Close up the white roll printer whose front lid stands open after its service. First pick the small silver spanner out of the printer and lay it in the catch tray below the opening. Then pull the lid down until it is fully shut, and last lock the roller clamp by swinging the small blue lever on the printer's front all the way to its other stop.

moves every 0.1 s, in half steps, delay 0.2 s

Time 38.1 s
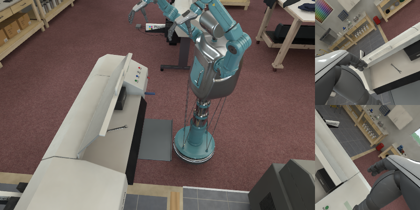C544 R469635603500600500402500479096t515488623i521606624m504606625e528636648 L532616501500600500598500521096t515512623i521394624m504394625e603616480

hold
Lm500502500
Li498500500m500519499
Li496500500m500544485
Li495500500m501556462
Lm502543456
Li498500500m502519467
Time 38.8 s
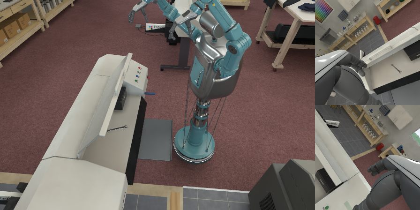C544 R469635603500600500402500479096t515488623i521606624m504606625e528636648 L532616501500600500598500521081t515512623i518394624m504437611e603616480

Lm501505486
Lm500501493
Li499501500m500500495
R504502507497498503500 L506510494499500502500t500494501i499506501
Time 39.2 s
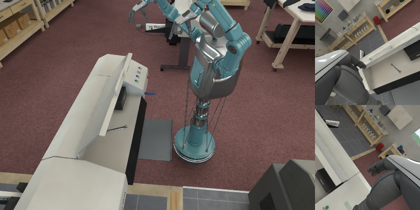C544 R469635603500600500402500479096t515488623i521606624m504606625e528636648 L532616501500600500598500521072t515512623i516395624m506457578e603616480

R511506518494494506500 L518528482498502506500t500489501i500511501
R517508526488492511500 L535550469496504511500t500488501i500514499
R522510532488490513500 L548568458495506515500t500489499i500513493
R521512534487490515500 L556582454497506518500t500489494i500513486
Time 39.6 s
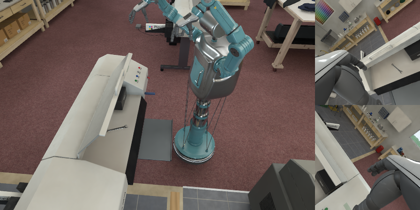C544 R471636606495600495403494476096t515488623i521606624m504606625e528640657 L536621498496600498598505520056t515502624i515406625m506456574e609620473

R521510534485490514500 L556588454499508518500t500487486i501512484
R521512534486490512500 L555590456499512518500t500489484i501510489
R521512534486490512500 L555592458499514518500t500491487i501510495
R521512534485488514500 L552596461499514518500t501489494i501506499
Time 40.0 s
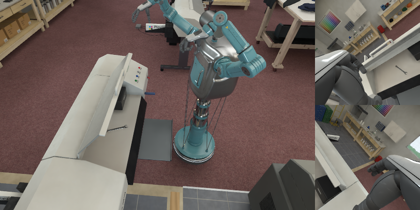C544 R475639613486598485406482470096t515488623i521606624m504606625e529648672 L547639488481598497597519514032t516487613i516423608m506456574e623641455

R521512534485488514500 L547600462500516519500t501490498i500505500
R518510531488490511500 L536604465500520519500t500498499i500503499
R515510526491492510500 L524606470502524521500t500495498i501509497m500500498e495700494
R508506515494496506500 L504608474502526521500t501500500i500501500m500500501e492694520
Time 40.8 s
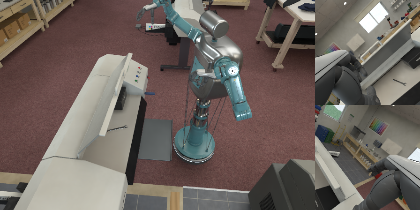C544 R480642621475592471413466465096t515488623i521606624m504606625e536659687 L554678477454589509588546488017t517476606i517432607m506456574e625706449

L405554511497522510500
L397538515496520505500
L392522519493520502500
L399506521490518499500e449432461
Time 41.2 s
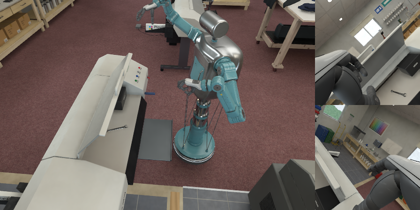C544 R480642621475593471413466465096t515488623i521606624m504606625e536659687 L533693479449585516580553471016t517475606i517432608m506456574e622720455

L413492519489514496500e442422463
L423484518487510494500e433430473
L432476517486508491500e411454491
L436466518484508491500e383480512
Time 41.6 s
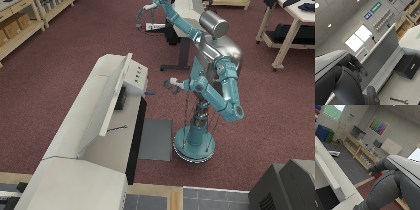C544 R480642621475593471413466465096t515488623i521606624m504606625e536659688 L515693484454587515577548458016t517475606i517432608m506456574e609705448

L437458522483510488500e370482527
L433452528479510485500e368462535
L431440533476510484500
L440444532477508485500
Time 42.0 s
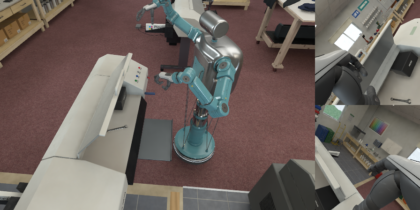C544 R480642621475593471413466465096t515488623i521606624m504606625e536659687 L501685488462592507577535447016t517475606i517432608m506456574e584700453

L456454526483504488500
L477474514490502493500
L493488504
hold
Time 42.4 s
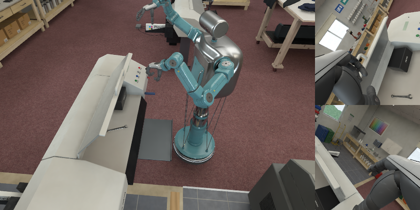C544 R480642621475593471413466465096t515488623i521606624m504606625e536659687 L492676493472596496577520440016t517475606i517432608m506456574e567688461

hold
hold
L500502500
R500504500 L500504500
R500510500e496512499 L498510499e500512500
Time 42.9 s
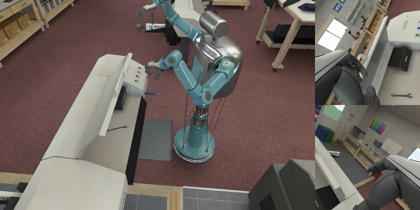C544 R480642621475593471413466465096t515488623i521606624m504606625e536659687 L492676493472596496577520440016t517475606i517432608m506456574e566688461

R500518500e492522498 L498518499e498522501
R498526499e493530496 L498526499e496530501
R498530499e493534496 L500532500e496534499
R500536500e491542495 L500538500e497540497
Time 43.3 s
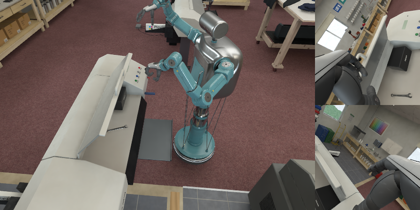C544 R480645621475592471413466465096t515488623i521606624m504606625e535663687 L492680493471596496577521440016t517475606i517432608m506456574e566691461

R500542500e490548497 L500540500e494546498
R498550499e492552500 L500548500e494552498
R498554501e493554502 L498554499e497554495
R500556500e493556502 L498558499e500556494
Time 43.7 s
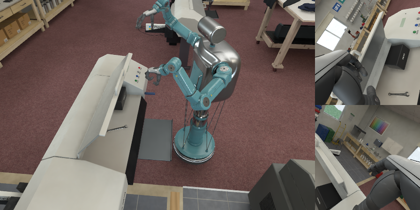C544 R480654621475593471413466465096t515488623i521606624m504606625e533673687 L492689493471596496577520440016t517475606i517432608m506456574e565701460

R500554500e491554501 L500554500e497554495
R498548499e492548500 L500546500e495548496
R498542501e490544497 L498542499e493546496
R500544500e490548499 L500546500e493548496
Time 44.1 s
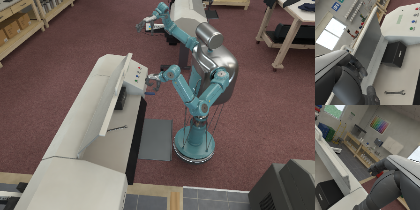C544 R479665621475593471413466465096t515488623i521606624m504606625e532684687 L491700493471596496577520440016t517475606i517432608m506456574e565712459

R500548500501498498500e490548499 L500548500e495550496
R500542500e490542499 L500540500e493544496
R500540500e490544499 L500540500e493544496
R500544500e490546499 L500544500e494546494
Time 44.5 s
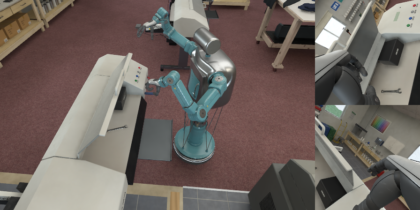C544 R479675621476593471413466464096t515488623i521606624m504606625e530694687 L491709493471596496577521440016t517475606i517432608m506456574e563722458

R498544499e490548499 L498546499e493548496
R498542499e490544499 L498542499e491544495
R500544500e490546499 L500544500e491546495
R500548500e489550501 L500548500e494550494
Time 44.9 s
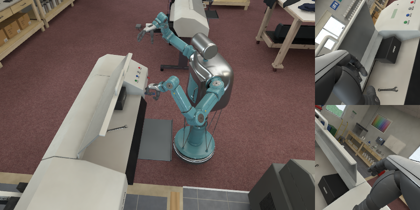C544 R479684621476593471413466464096t515488623i521606624m504606625e528703687 L491718493471596496577520440016t517475606i517432608m506456574e562732457

R498546499e489548501 L498546499e494548494
R498544499e488546498 L498542499e492544493
R500544500e488548498 L500544500501500498500e492546493
R500544500e488546498 L500546500e491548495
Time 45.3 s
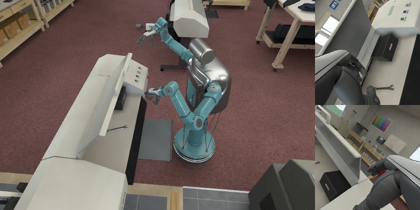C544 R479693621476593471413466464096t515488623i521606624m504606625e526714687 L491728493471596496577520440016t517475606i517432608m506456574e560742456

R500538500e488542498 L500540500e491544495
R500538500e488540498 L500538500e492542493
R500544500e488544498 L500542500e492544493
R498544499e487546500 L500544500e492546493
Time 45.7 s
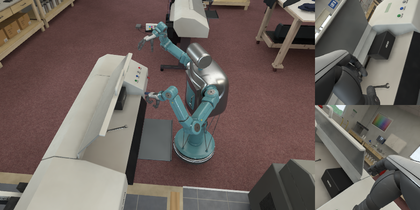C544 R479702621476593471413467464096t515488623i521606624m504606625e523723687 L491737493472596496577520440016t517475606i517432608m506456574e559751455

R498542499e486544498 L500540500e492544493
R500538500e486540498 L500538500e492542493
R500538500e488540498 L500538500e492542493
R500538500e488540498 L500538500e490542493
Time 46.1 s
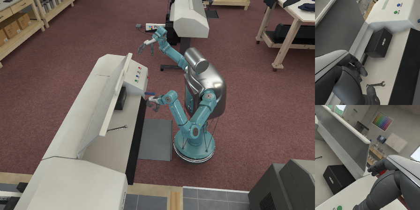C544 R479710621476593471413467464096t515488623i521606624m504606625e521730687 L491744493472596496577520440016t517475606i517432608m506456574e557758454

R500542500e486544498 L500542500e490546491
R500544500e484546497 L500544500e490548491
R500546500e484548499 L498546499e490548491
R502544501e484548497 L500544500e490548491
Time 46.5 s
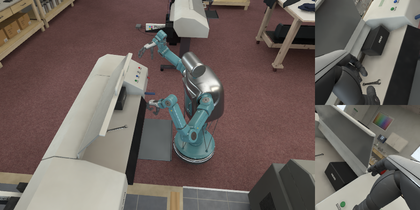C544 R479719621476593471413467464096t515488623i521606624m504606625e518741686 L491754493472596496577520440016t517475606i517432608m506456574e555769452

R502544501e482546497 L500544500e490546491
R500544500e482546497 L500544500e490546491
R500544500e482544497 L500544500e490546491
R502542501e482544497 L502542501e490546491
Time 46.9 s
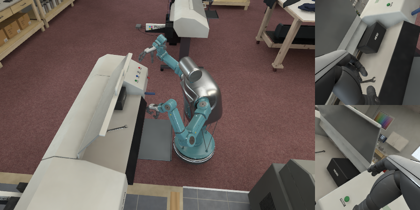C544 R479727621476593471413466464096t515488623i521606624m504606625e515749686 L491762493472596496577520440016t517475606i517432608m506456574e553776450

R502540501e482542497 L502538501e490542491
R502536501e483540495 L502538501500500500500e490540491
R502534501e479536494 L502534501e488538492
R502528499e478532489 L500526500e486532491
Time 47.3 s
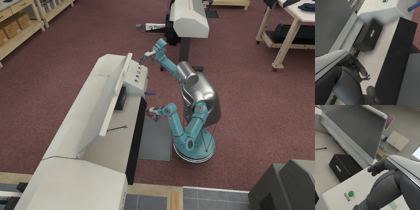C544 R479737621476593471413466464096t515488623i521606624m504606625e511760685 L491772493472596496577520440016t517475606i517432608m506456574e550788448

R502520501e481524492 L502520501e490522493
R502512501e489516495 L502512501499500502500e495514494
R504506501499500502500e495508496 L502506501
Re500502500 L502502501
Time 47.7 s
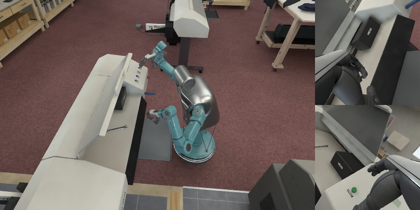C544 R480741621476593471413466464096t515488623i521606624m504606625e507765684 L492776493471596496577521440016t517475606i517432608m506456574e548792447

L500502500
hold
hold
L496502501
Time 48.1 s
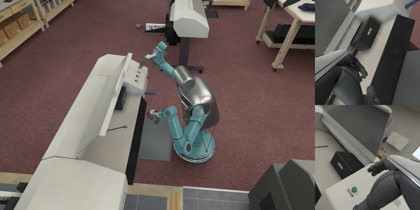C544 R480742621475592471413466464096t515488623i521606624m504606625e507766684 L492776493471596496577521440016t517475606i517432608m506456574e548793447

L477506499498504499500
L454508500496508499500
L429512501493514496500
L410516502490518497500
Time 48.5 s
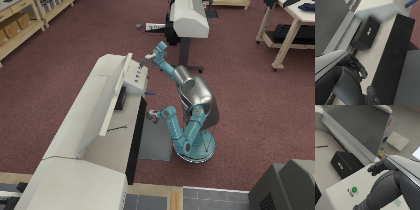C544 R480742621475592471413466464096t515488623i521606624m504606625e507766684 L487777493471596495576520438016t517475606i517432608m506456574e546793448

L399518501489518496500
L395520501488518498500
R500500500 L393522501488520498500
L393524501488520498500
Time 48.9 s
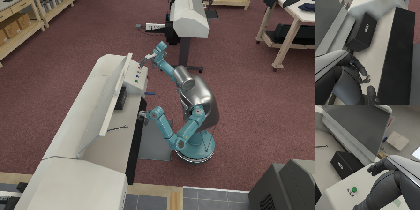C544 R480742621475592471413466464096t515488623i521606624m504606625e507766684 L467780493474596492567512427016t517475606i517432608m506456574e534791456

L395526501487520500500
L397528502487518502500
L403530502489518503500
L413530503489516503500
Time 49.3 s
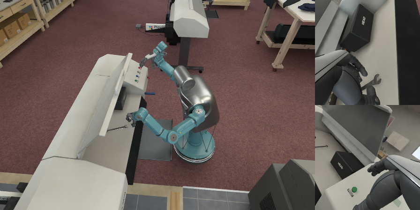C544 R480742621475592471413466464096t515488623i521606624m504606625e507766684 L448785493474596488557506418016t517475606i517432608m506456574e525786464

L434526503491512503500
L455520503493508504500
hold
L492504500
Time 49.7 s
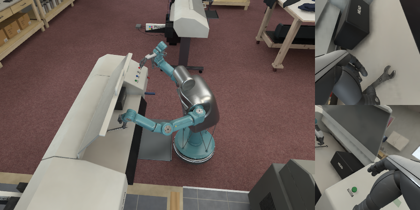C544 R480742621475592471413466464096t515488623i521606624m504606625e507766684 L432791493471594484548500412016t517475606i517432608m506456574e516778479

hold
hold
hold
L490510497
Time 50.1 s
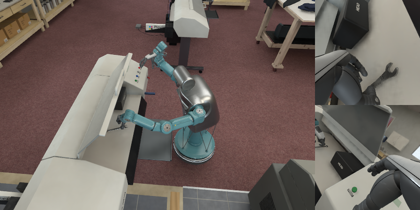C544 R480742621475592471413466464096t515488623i521606624m504606625e507766684 L430791494470594484548500412016t517475606i517432608m506456574e516778479

L483520495
L478526495
L482524497
L488520498
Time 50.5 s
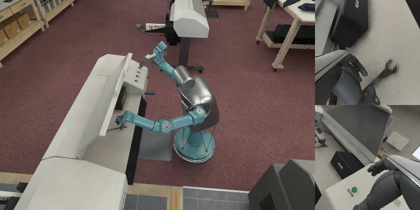C544 R480742621475593471413466464096t515488623i521606624m504606625e507766684 L428795493471594484548500412016t517475606i517432608m506456574e515777482

L496518499
L500518500
L500514500
L500508500
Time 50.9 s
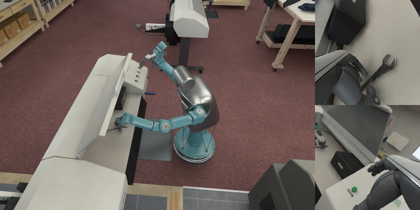C544 R480742621475592471413466464096t515488623i521606624m504606625e507766684 L426799492470594484548500412016t517475606i517432608m506456574e514778482

hold
hold
Lt500497500i500503500
Lt500495500i500505500
hold
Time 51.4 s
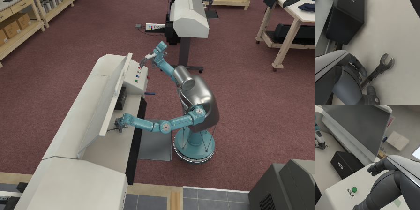C544 R480742621475592471413466464096t515488623i521606624m504606625e507766684 L426799493470594484548500412015t517474606i517432608m506456574e514779482

Li501505500
Lt501498500i501505500
hold
Lt500498500i500504501
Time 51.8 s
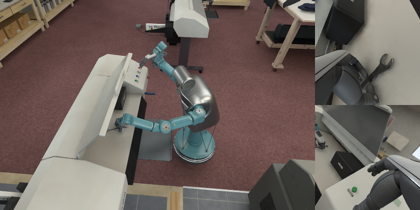C544 R480742621475592471413466464096t515488623i521606624m504606625e507766684 L426799493470594484548500412008t517470606i518437607m506456574e514779482

Lt500497500i500504501
Lt500497500i500504501
Lt500500499i500501499
Lt501498498i501503498m500500498
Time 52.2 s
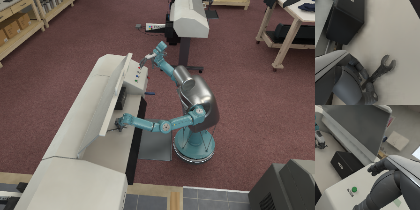C544 R480742621475592471413466464096t515488623i521606624m504606625e507766684 L426799493470594484548500412004t517468607i518441608m506456574e514779482

Lt501495497i501505496m500500497
Lm500500497
Lt500494498i501507497m500500497
Lt500495498m500500497
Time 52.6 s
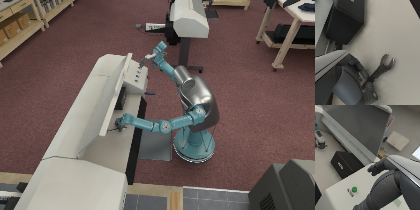C544 R480742621475592471413466464096t515488623i521606624m504606625e507766684 L426799492470594484548500412003t518467606i518441608m506456572e514779482

L498496499m500500497
L498490499m500500497
L500484500t500496498i501506497m500500497
L504480501t500498499i501504498m500500497
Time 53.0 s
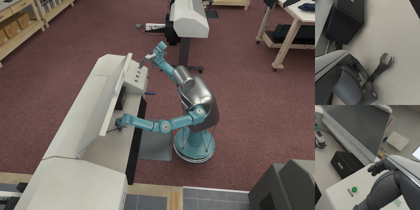C544 R480742621475593471413466464096t515488623i521606624m504606625e507766684 L426799492471594484548500412003t518467606i518442608m506456568e514778482

L511476504t500499499i501503498
L517472505t500498499m500499499
L520472504i501504498
L518476503t500497498m500499499
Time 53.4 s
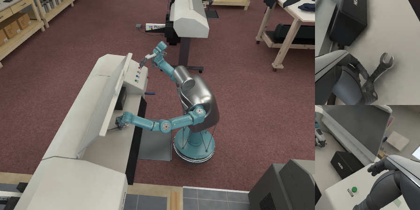C544 R480742621475592471413466464096t515488623i521606624m504606625e507766684 L428794493470594484548500412003t518467607i519442608m506456565e515777481

L511486504t500496498i501505498
Lt500495497i500505497m500500498
Li500506497
hold
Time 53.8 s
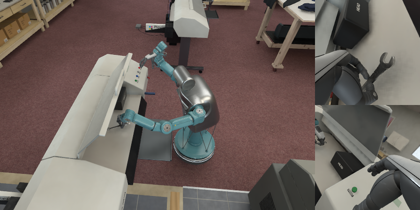C544 R480742621475592471413466464096t515488623i521606624m504606625e507766684 L431791493470594484548500412003t518467607i519442608m506455564e516778479

hold
L514486494
L532472485501500498500
L552464472
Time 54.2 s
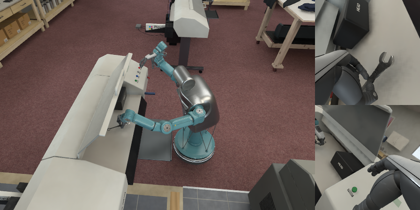C544 R480742621475593471413466464096t515488623i521606624m504606625e507766684 L432790493470594484548500412003t518467607i518442608m506455563e516778479

L567466464501500498500
L579480460499498498500e543522436
L586496459e550530432
L588512460499498498500
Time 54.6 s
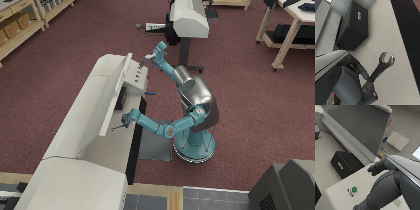C544 R480742621475592471413466464096t515488623i521606624m504606625e507766684 L445784486471594483548499413003t518467607i518442608m506455563e522781468

L588522460499498496500
L589524462499496496500
L588526466501496498500
L585536469502496501500
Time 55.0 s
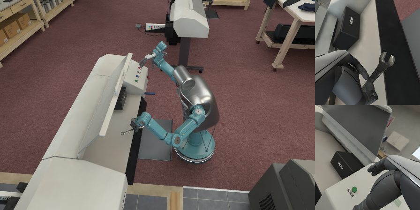C544 R480742621475593471413466464096t515488623i521606624m504606625e507766684 L463787478473594482550498414003t518467607i518442608m506455563e535789455

L581546475502496501500
L576558484502496501500
L571566493504498501500
L563570498504498499500
